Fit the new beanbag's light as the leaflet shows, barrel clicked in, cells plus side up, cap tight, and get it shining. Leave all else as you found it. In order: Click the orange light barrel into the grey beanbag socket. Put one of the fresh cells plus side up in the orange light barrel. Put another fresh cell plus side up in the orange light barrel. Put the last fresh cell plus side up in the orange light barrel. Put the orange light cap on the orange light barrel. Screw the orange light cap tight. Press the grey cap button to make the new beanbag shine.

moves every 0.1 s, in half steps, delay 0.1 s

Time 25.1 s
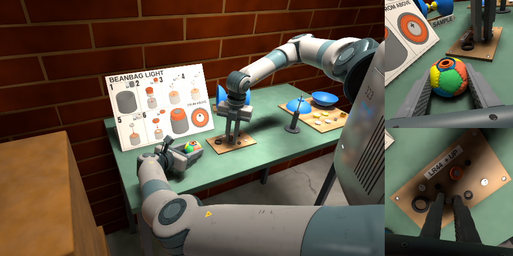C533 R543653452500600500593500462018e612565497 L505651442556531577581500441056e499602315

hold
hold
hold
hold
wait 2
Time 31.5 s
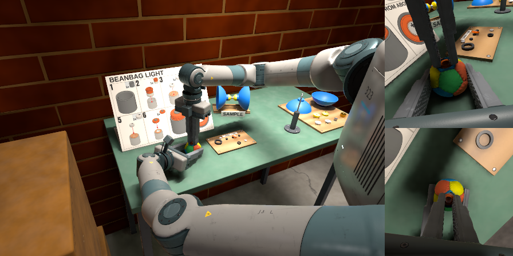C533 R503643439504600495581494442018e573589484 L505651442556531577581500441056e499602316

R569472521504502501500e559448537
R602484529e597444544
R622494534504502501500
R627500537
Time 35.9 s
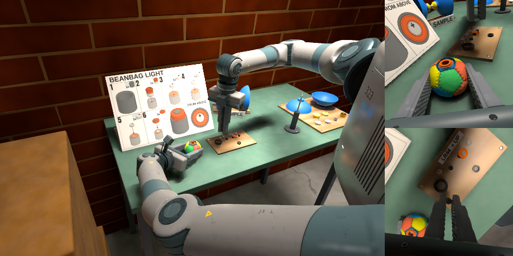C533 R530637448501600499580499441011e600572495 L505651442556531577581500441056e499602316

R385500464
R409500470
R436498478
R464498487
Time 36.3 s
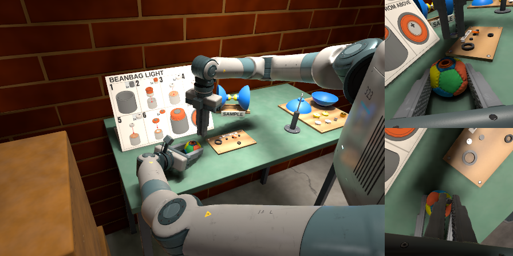C533 R510637442501600500581499441011e579585488 L505651442556531577581500441056e499602316

hold
hold
hold
R496506494496500500500
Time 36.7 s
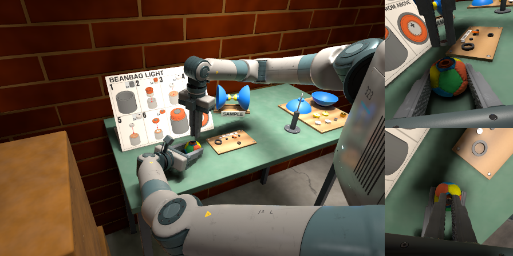C533 R505637441500600500581500441011e574586486 L505651442556531577581500441056e499602315

R491514490493500497500
R490522488491500497500
R492522488491500497500
R495520492
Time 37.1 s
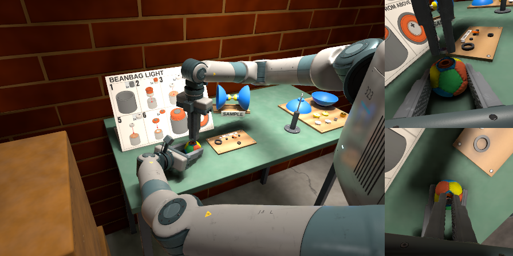C533 R503640440502600496581496441011e574587486 L505651442556531577581500441056e499602315

R498516495
hold
R501504496
hold
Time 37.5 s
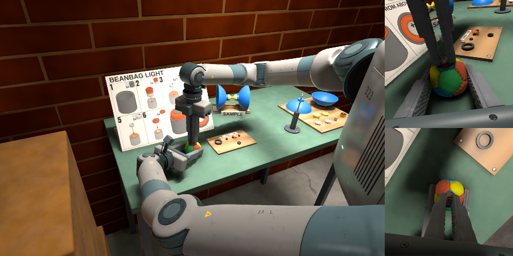C533 R503643439503600494581494441011e574589485 L505651442556531577581500441056e499602315

hold
hold
R503500499
R503502499
R501504498
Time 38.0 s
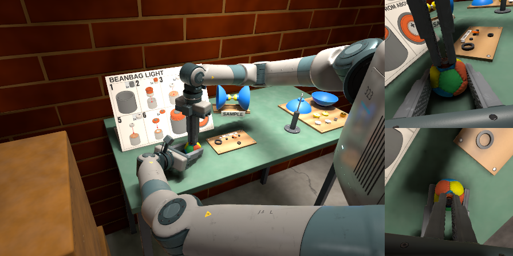C533 R503643439502600494581494441011e574589485 L505651442556531577581500441056e499602316

R501504498
R501502496
hold
hold
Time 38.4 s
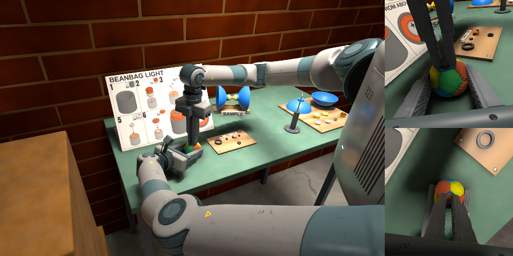C533 R503644439503600494581494441011e574589485 L505651442556531577581500441056e499602316

R501500498500500500503
hold
R501498498
hold
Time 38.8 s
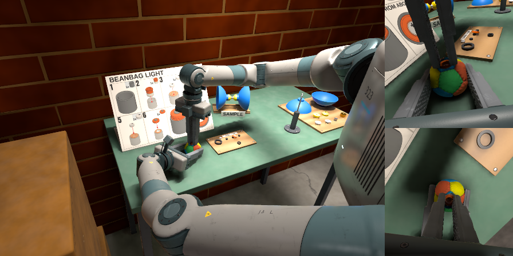C533 R503644439503600494581494441014e574589485 L505651442556531577581500441056e499602316

R503494497
R503490497
R504480500500498500503
R509466503
R529464519502492501500
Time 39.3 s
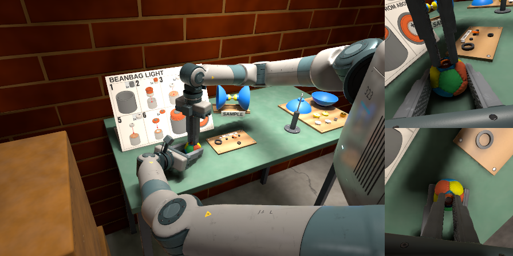C533 R503642439503600494581494442017e574589485 L505651442556531577581500441056e499602316

R560472539504480501500
R587490558505470504500
R604508571505468504500
R606524571506468502500
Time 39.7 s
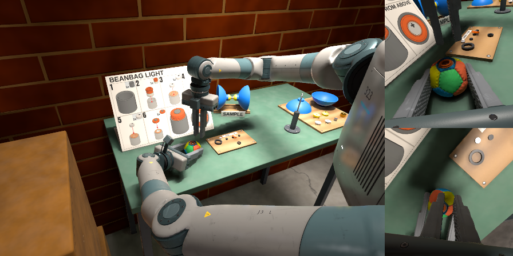C533 R511638445502600496586496450017e583583490 L505651442556531577581500441056e499602316

R601534567506470502500
R586536555506476502500
R566532541504482501500
R542520524502488501500
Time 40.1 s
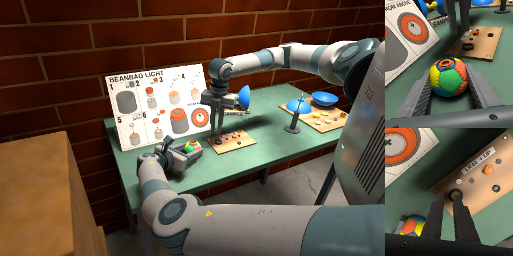C533 R528643457500600499594499466017e604571496 L505651442556531577581500441056e499602315

R519510511
hold
hold
hold
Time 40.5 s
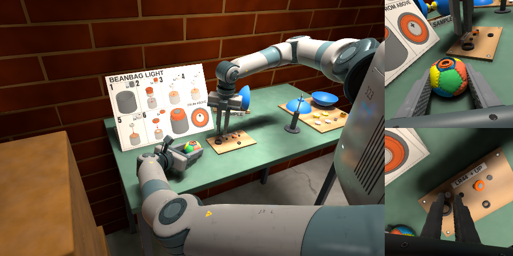C533 R533646461500600500596500471017e609567497 L505651442556531577581500441056e499602316

hold
R503508499
R502518501
R502526501
R500524500
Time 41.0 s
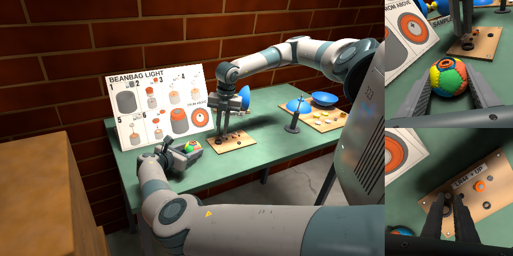C533 R533648461500600500596500471017e609567497 L505651442556531577581500441056e499602316

R501522498
R501518498
hold
hold
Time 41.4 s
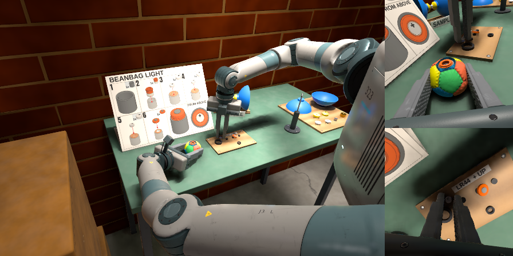C533 R533652461500600500596500471017e609569496 L505651442556531577581500441056e499602316

hold
R501498496500500500492
hold
hold
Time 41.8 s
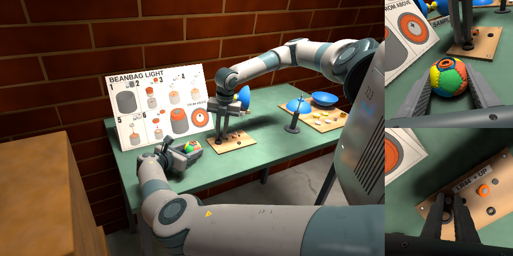C533 R533653461500600500596500471015e609569496 L505651442556531577581500441056e499602315

R503498499
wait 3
R501498498
hold
hold
R501484498
R498466495500502500500
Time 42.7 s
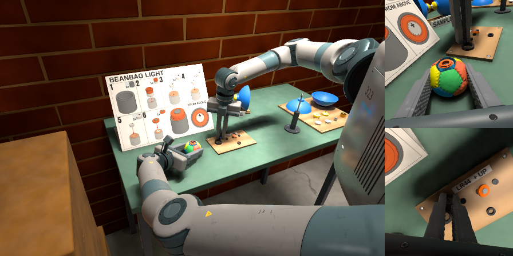C533 R533653461500600500596500471010e609569496 L505651442556531577581500441056e499602316

R486446486500506500500
R470434476500512500500
R452430463500516500500
R435436452502522501500
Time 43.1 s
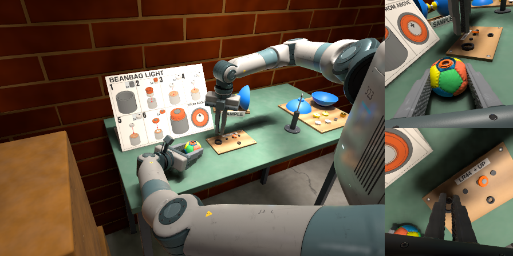C533 R530644459500600500594500467010e607569496 L505651442556531577581500441056e499602315

R420454440500526500500
R413470436500530500500
R413486436500530500500e385558464
R422494441502526501500
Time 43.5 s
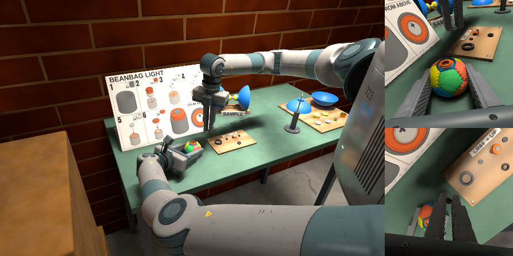C533 R516637449500600499588500452010e591579493 L505651442556531577581500441056e499602316

R438498454502520501500
R458498465502514501500e442516478
R477498481500508500500e467502490
hold
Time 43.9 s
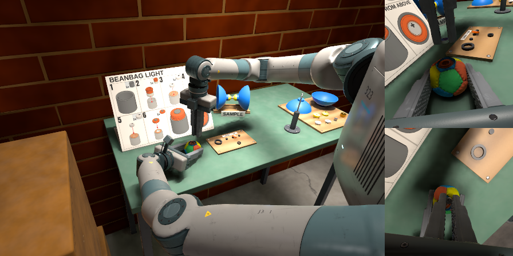C533 R506637442500600500581500442010e576585487 L505651442556531577581500441056e499602316

hold
hold
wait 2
R496508492496500500500
R493516489494500500500
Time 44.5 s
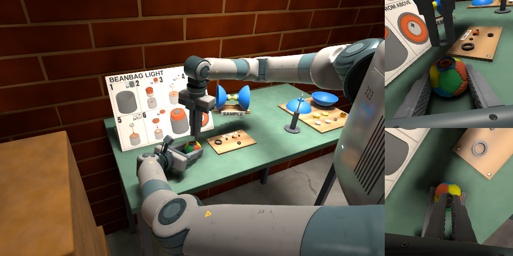C533 R505637441500600500581500441010e574585487 L505651442556531577581500441056e499602316

R492522488490500498500
R492522488493500497500
R495520492494500498500
R498516493
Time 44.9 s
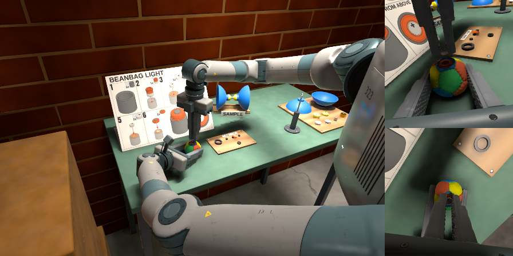C533 R504640440501600495581496441010e574586486 L505651442556531577581500441056e499602316

R500510496
hold
hold
hold
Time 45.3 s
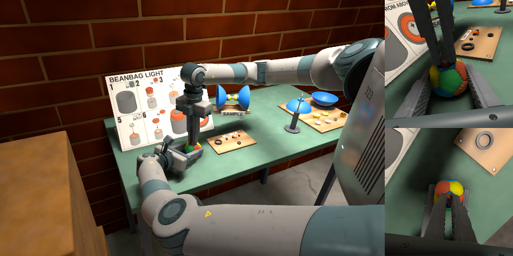C533 R503643439502600494581495441010e574588486 L505651442556531577581500441056e499602316

R501500496
R501502496
R501504496
R503506499
hold
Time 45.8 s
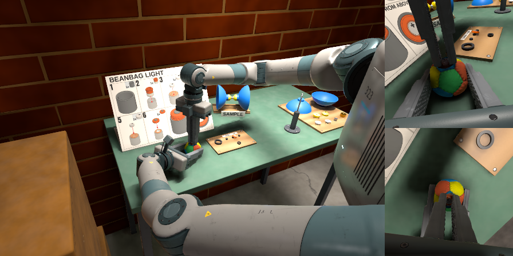C533 R503643439502600494581495441010e574588485 L505651442556531577581500441056e499602316

R503502499
hold
hold
R503500499500500500504
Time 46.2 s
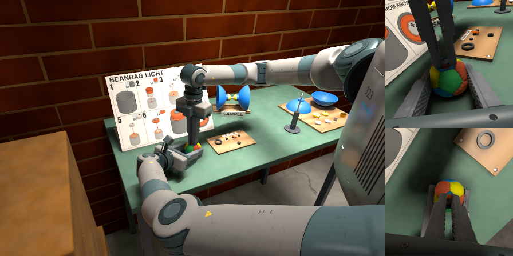C533 R503644439502600494581495441010e574588486 L505651442556531577581500441056e499602316

hold
hold
R503498497
R501496496
R501492498
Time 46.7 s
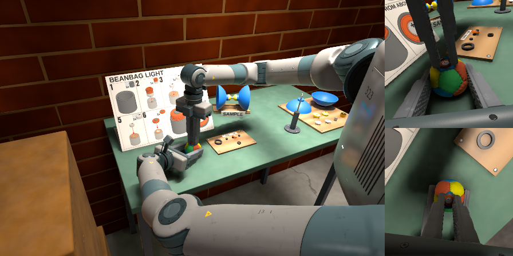C533 R503644439502600494581495441015e574588486 L505651442556531577581500441056e499602316

R503482499500500500515
R506468500
R521464508499506502500
R541470517497516507500
